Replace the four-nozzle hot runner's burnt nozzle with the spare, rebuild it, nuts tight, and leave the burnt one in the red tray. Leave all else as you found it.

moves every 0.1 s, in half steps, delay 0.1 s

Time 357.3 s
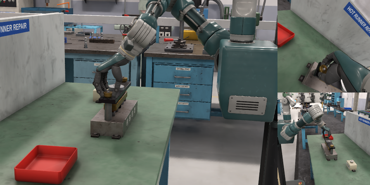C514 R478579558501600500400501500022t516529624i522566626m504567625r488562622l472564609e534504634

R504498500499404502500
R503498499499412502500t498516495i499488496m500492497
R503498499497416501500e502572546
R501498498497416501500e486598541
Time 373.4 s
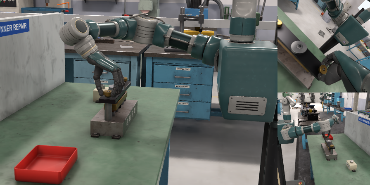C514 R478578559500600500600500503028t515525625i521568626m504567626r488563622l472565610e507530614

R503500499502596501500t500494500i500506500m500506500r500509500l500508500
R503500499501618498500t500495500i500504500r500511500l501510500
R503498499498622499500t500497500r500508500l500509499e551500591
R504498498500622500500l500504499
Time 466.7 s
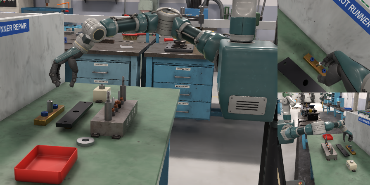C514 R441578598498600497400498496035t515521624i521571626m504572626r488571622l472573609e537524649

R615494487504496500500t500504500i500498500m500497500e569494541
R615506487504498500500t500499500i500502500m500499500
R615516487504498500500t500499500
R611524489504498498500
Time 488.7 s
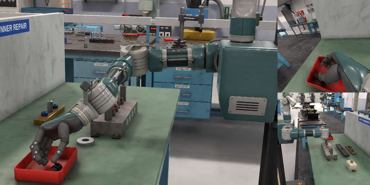C514 R445602481491568427401500513029t515526624i521569626m504570625r487565622l472568610e500557591

Rl501506500
hold
hold
hold
hold
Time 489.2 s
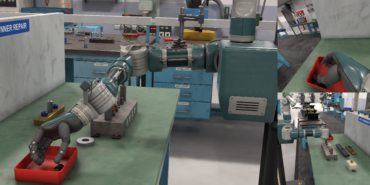C514 R445602481491568427401500513038t515520624i521573626m504573625r487574622l473575610e500557591

R503480499
R501460498
R501442498
R501438503t500501500i500498500r500499500l500499500
R503428518502500501500i500499500e503446518
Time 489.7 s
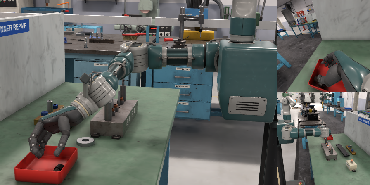C514 R445594481491568427401501513038t515520624i521573626m504573625r487574622l473575610e499551592

R506420539e507436538
R510424570504500500500e516432565
R512440593507498500500
R513456610512498500500
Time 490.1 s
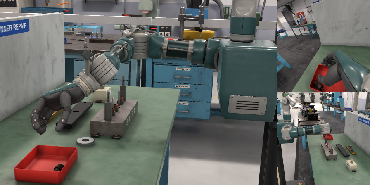C514 R446580491490569428401500513036t515521624i521572626m504573625r487573622l473575610e502539603

R513464615513498501500e537458592
R515474616516496501500e543458589
R515480616519496500500e548462585
R515486616519496500500e552472582
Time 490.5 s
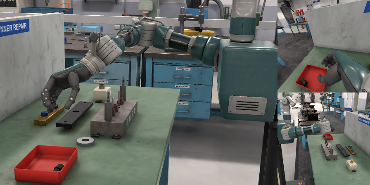C514 R448574515491576435401498511036t515521624i521572626m504573625r487573622l473575610e511531622

R515490616521496501500e555474577
R515492616521496501500e557480574
R515492616521496501500e561486572
R515496616519496500500e562494567
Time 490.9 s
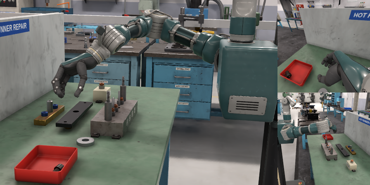C514 R451572539492584446400496508036t515521624i521572626m504573625r487573622l473575610e522526637

R513498615519496500500e561498560
R513500615519496500500e564504559
R513502615519496500500e563508554
R515502616520496498500e563508549
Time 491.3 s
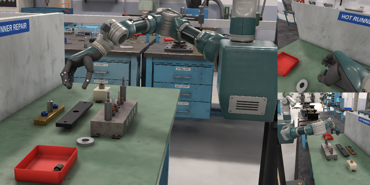C514 R453572563493590457400495505036t515521624i521572626m504573625r487573622l473575610e535527649

R515504616522496499500e560510543
R515504616521496501500e562516541
R515508616519496500500e559520537
R515508616520496498500e557520533
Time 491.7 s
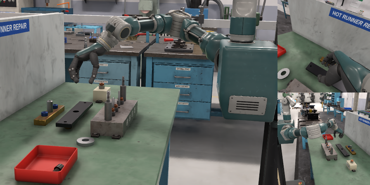C514 R456573587494595469400494502036t515521624i521572626m504573625r487573622l473575610e548529658

R513508615520496498500e553520529
R513508615520494498500e551518525
R515512616520494498500
R515512616519496500500
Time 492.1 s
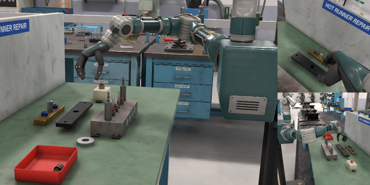C514 R458575612496598481400496498036t515521624i521572626m504573625r487573622l473575610e558533663

R515514616519496500500
R513514615519496500500
R514516613518496497500e536514511
R513518615515498498500e532512509
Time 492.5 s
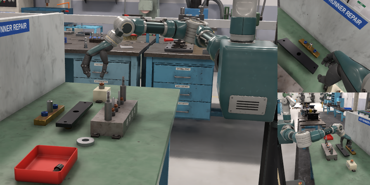C514 R461578636497600494400497494036t515521624i521572626m504573625r487573622l473575610e566538666

R513518615513498499500e526512507
R513522610509498501500
R514524598507498500500
R511524573
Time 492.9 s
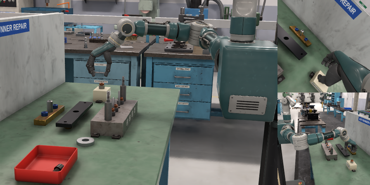C514 R463583659498600501400498492036t515521624i521572626m504573625r487573622l473575610e571541667

R508518548
R505510522
hold
hold
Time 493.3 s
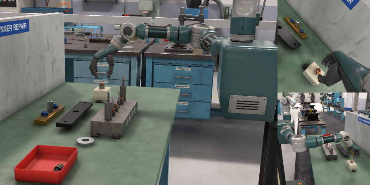C514 R464586668498600502400498492036t515521624i521572626m504573625r487573622l473575610e572542668

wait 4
R500498496
hold
R500498496
hold
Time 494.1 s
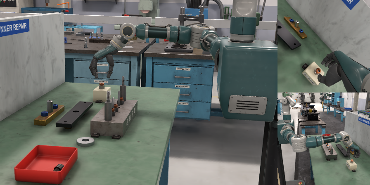C514 R464586668498600502400498492036t515521624i521572626m504573625r487573622l473575610e571542668

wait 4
R502524497
R502550497t500502500i500498500m500497500r500498500l500499500
R503562499t500505499i500496499m501498499l500498500
R501550498t500502500i500498500m500498500l500499500
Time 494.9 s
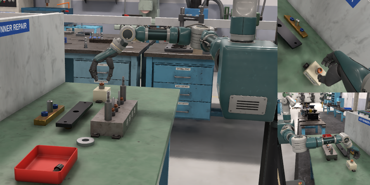C514 R464593668498600502400498492034t515522624i521571626m504571625r487572622l473574610e571544668

R501528498t500505500i500497500m500499500
R502510497t501510498i500494499m500497500
Rt500499500i500501500m501500500
Rt500499501i500498500m500498500r500497500l500498500
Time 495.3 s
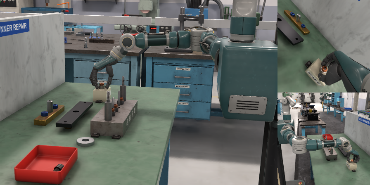C514 R464598668498600502400498492023t516530623i521566625m504569625r488571622l473573610e571545668

Rt499495501i500501500m500496500r500495500l500493500
Rr500495500l500491500
Ri500502500m500495500r500495500l500495500
Rt500502500i500499500m500500499r500496500l500497499
